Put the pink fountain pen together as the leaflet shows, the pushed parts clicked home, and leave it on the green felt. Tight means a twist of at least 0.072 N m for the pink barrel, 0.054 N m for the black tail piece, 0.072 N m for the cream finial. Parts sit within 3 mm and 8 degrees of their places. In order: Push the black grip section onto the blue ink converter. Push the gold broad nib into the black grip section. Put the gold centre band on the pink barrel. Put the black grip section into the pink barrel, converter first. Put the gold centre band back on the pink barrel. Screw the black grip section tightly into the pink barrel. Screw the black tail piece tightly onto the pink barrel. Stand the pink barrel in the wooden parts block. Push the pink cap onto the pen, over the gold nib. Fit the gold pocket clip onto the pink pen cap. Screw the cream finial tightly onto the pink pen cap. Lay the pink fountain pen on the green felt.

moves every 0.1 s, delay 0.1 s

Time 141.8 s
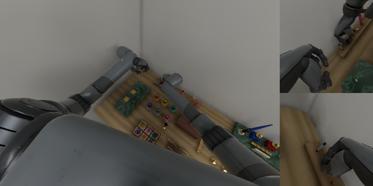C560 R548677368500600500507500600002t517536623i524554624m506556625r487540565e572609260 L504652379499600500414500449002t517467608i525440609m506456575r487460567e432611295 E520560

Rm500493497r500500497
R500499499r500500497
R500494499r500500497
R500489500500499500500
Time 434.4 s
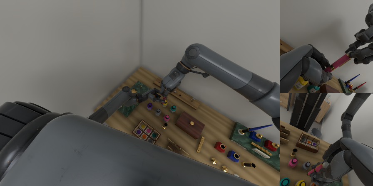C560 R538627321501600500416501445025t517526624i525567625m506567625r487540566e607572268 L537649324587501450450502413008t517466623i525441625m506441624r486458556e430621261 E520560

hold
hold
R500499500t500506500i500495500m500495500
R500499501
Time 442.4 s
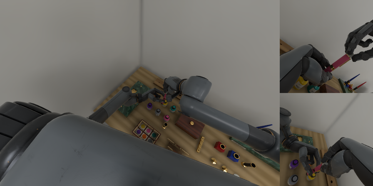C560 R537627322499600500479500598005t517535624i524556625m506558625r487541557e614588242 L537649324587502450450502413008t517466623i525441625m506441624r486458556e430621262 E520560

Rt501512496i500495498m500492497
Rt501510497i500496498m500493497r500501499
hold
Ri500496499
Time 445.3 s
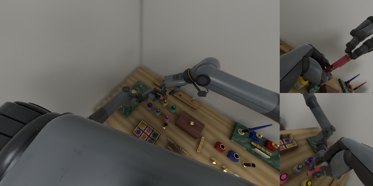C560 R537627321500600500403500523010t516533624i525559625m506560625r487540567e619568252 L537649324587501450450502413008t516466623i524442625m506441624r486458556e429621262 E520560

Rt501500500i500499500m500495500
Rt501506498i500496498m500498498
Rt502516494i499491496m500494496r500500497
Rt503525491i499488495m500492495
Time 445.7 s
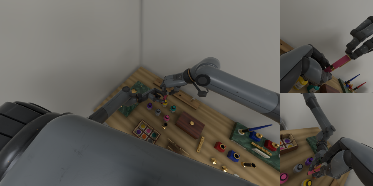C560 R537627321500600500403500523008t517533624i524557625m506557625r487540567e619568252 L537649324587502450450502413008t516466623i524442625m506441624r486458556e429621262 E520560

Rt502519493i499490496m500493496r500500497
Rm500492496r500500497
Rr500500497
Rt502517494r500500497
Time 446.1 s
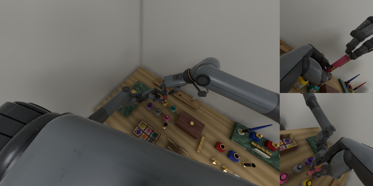C560 R537627321500600500403500523005t517535623i524556625m506558624r487540563e619568252 L537649324587501450450502413008t516466623i524442625m506441624r486458556e429621261 E520560

Lt505476491
R500499500500501500500r500500497
R500499500500507500500
R500500500500513500500
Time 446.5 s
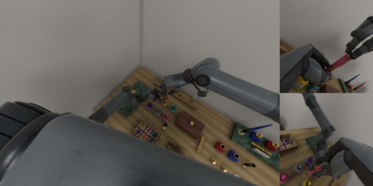C560 R537627321500600500403500525005t517535623i524556625m506558624r487540560e619568251 L537649324587501450450502413008t517466624i524442625m506441624r486458556e429621261 E520560

R500500499500515500500r500501498
R500500499500515500500
R499500499500509500500
Rr500501499
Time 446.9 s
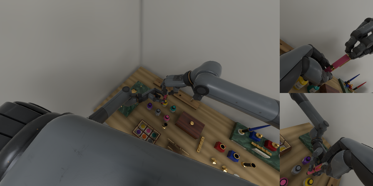C560 R537627321500600500411500545005t516535623i524556624m506558624r487541557e620569248 L537649324587502450450502413008t517466624i524442625m506441624r486458556e429621262 E520560

R500500500
hold
hold
R500499500500507500500
R500499500500514500500
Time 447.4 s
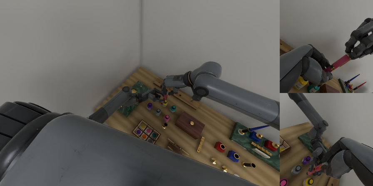C560 R537627321500600500411500546005t516535623i524556624m506558624r487542557e620569248 L537649324587501450450502413008t517466624i524442625m506441624r486458556e430621261 E520560

R500500499500516500500
R499500499500515500500
R500500500500509500500
R500500500500503500500
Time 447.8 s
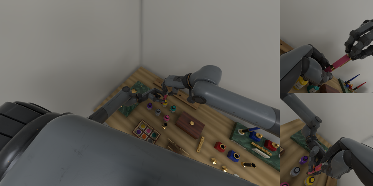C560 R537627321500600500423500564005t516535623i524556624m506558624r487542556e620572245 L537649324587502450450502413008t517466624i524442625m506441624r486458556e430621262 E520560

hold
hold
R500500500500507500500
R500500500500514500500
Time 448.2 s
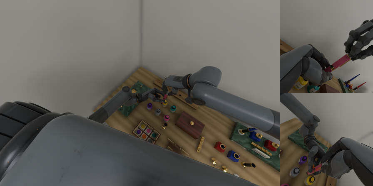C560 R537627321500600500425500566005t516535623i524556624m506558624r487542556e620573244 L537649324587501450450502413008t517466624i524442625m506441624r486458556e429621261 E520560

R499500499500516500500
R499500499500514500500
R500500500500509500500
R500500500
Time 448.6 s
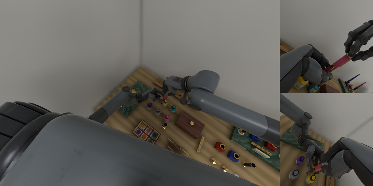C560 R537627321500600500441500581005t516535623i524556624m506558624r487542556e619578242 L537649324587502450450502413008t517466624i524442625m506441624r486458556e429621262 E520560

hold
Lt503476490
R500500500500501500500
R500500500500507500500
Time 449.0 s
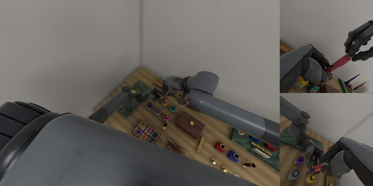C560 R537627321500600500443500582005t516535623i524556624m506558624r487542556e619578242 L537649324587502450450502413008t517466624i524442625m506441624r486458556e429621261 E520560

R500500500500513499500
R500500500500516499500
R500500500500515500500
R499500499500509500500
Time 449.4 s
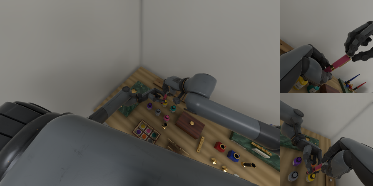C560 R537627321500600500458500591005t516535623i524556624m506558624r487542556e617582242 L537649324587502450450502413008t517466623i524442625m506441624r486458556e429621262 E520560

hold
R500500500
hold
R500500500500501500500
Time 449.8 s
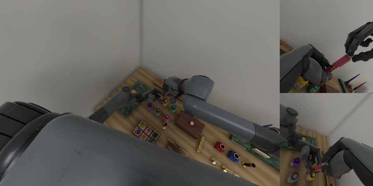C560 R537627321500600500465500594005t515535623i524556624m506558624r487542556e616584242 L537649324587502450450502413008t516466623i524442625m506441624r486458556e429621262 E520560

R500500500500507500500
R500500500500513500500
R499500499500515500500e493509504
R499500499500515500500
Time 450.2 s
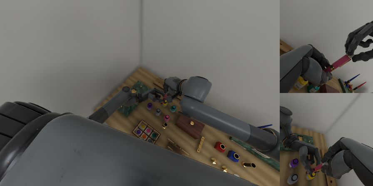C560 R537627321500600500477500597005t515535623i524556624m506558624r487542556e614587242 L537649324587502450450502413008t516466623i524442625m506441624r486458556e429621262 E520560

R500500500500510500500t505517494r500501500
hold
hold
R500500500500507500500t505520493i499490497m500490496
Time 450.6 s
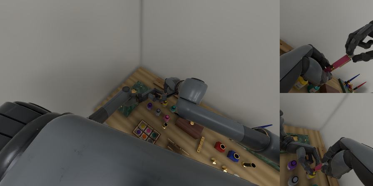C560 R537627321500600500489500599005t515535623i524555624m506558624r486543556e612589243 L537649324587502450450502413008t516466623i524442625m506441624r486458556e430621262 E520560

R500500500500514500500t506522492i499489496m500489495
R499500500500511500500t506523491m500488495
Rt506524490i499488495m500488494
hold
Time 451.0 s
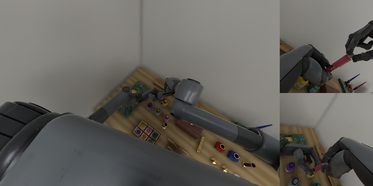C560 R537627321500600500503500600005t516536623i524555625m506558624r486543556e610592244 L537649324587502450450502413008t516466623i524442625m506441624r486458556e430621262 E520560

hold
hold
R500500500500508500500
R500500500500514500500
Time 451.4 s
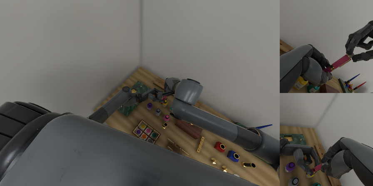C560 R537627321500600501504500600004t516536623i524555625m506558624r486543556e609592245 L537649324587502450450502413008t516466623i525442625m506441624r486458556e429621262 E520560

R499500500500510499500
R500500499500504499500
hold
hold
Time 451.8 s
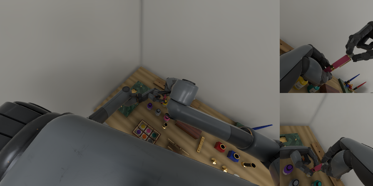C560 R537627321500600501516499599004t516536623i524555625m506558624r486543556e607595246 L537649324587501450450502413008t516466623i524442625m506441624r486458556e430621261 E520560

R500500500
hold
R499500500499504500500
R499500500499512500500
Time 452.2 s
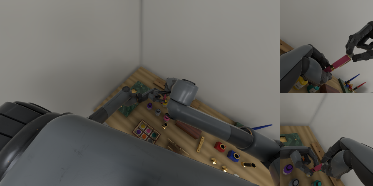C560 R537627321500600501517499599004t516536623i524555625m506558624r486543556e606595246 L537649324587502450450502413008t516466623i524442625m506441624r486458556e430621262 E520560

R500500500500513500500
hold
R500500499500502500500
hold
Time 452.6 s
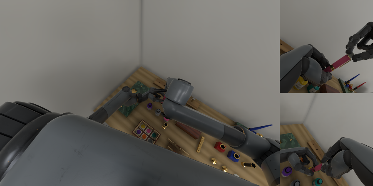C560 R537627321500600500530500596004t516536623i524555625m506558624r486543556e603598248 L537649324587501450450502413008t516466623i524442625m506441624r486458556e430621262 E520560

hold
R500500501500508500500e495502506
R500500501500515500500
R500500500500511500500
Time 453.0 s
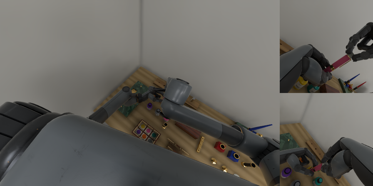C560 R537627322500600501537500593004t516536623i524555625m506558624r486543556e602598249 L537649324587502450450502413008t516466623i524442625m506441624r486458556e429621262 E520560

hold
Lt504477492m500511494
hold
R500500500500502500500
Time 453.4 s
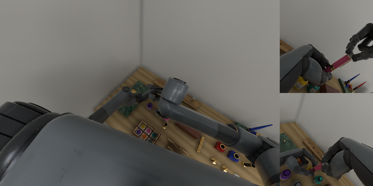C560 R537627321500600501543499590004t515536623i524555625m506558624r486543556e600600250 L537649324587502450450502413008t516466623i524442625m506441624r486458556e429621262 E520560

R499500501500508500500
R499500500499514500500t507524490m500487493
R500500500500511500500
hold
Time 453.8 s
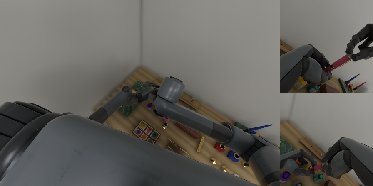C560 R537627321500600500555500584004t517536623i524556625m506558624r486543556e597602252 L537649324587502450450502413004t517464623i524444624m506443623r486458556e430621262 E520560

hold
hold
hold
Lt502489497i500507498m500504499
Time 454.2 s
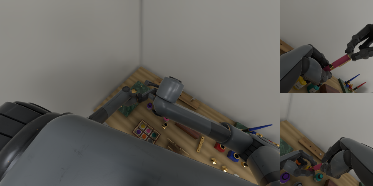C560 R537627322500600501556499583004t518536623i524556625m506557624r486543556e595602252 L537649324587502450450502413003t517463623i524444624m506444622r486458556e429621262 E520560

Lt500501500i500499500m500499500
R500500500499499500500 Lt500501500i500499500m500499500
Lt500501500i500499500m500498500
R500500500500498499500 Lt500501500i500498500m500498500
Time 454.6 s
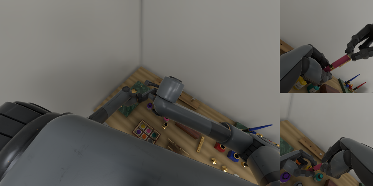C560 R537627322500600500555500584004t518536623i524556625m506557624r486543556e596602252 L537649324587501450450502413008t516466623i525442624m506442623r486458556e430621262 E520560

R500500500500495499500t503523490i499486494m500489494 Lt500502500i500497500m500497500
R501500500500488500500 Lt500509500i501489500m500490501r500501504
R501500500500481500500 Lt501511500m500490501r500502506
R502499501500471500500e528480487 Li501493500m500493501r500502508
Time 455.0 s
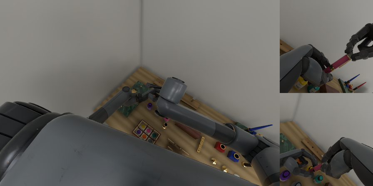C560 R537627322501600500543500590004t518536623i524556625m506557624r486543556e598601251 L537649324587501450450502413019t516471624i525435625m506435624r487458558e430621261 E520560

R502499502499463501500 Lt500503500
R502499502499459501500 Lr500500504
R501499502500460500500
R500498502501466501500e520473493 Lr500500502
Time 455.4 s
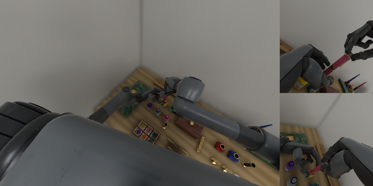C560 R537627322501600499490501599004t518536623i524556625m506557624r486543556e610591245 L537649324587502450450502413029t517476624i526431625m506431624r487460565e429621262 E520560

R499499501500475501500
R500499501500487501500t502523491
hold
R500500500500499500500
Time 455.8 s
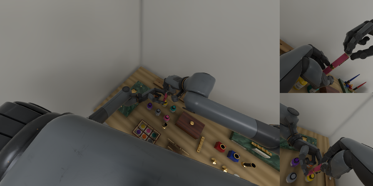C560 R537627323500600500460500592004t518536623i524556625m506557624r486543556e617582243 L537649324587501450450502413028t517476624i526431625m506431624r487460567e429621261 E520560

hold
hold
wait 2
R500499498501500500500
R499499497
